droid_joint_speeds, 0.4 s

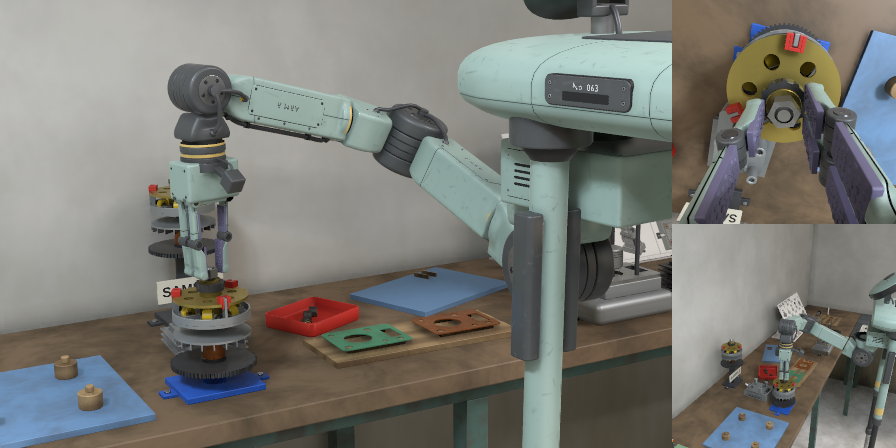R joints 8 108 -72 95 -70 105 -94, 580 333 988, 0 0 -100, -12 99 0, 30. Torso joints 586. Base. Camera -822 1003 1377, 83 -52 -21, -54 -84 -3

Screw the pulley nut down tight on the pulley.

[0.00, -0.01, 0.01, 0.00, -0.01, 0.00, -1.27, 0.91, -0.001, 0.000, 0.000, 0.000]
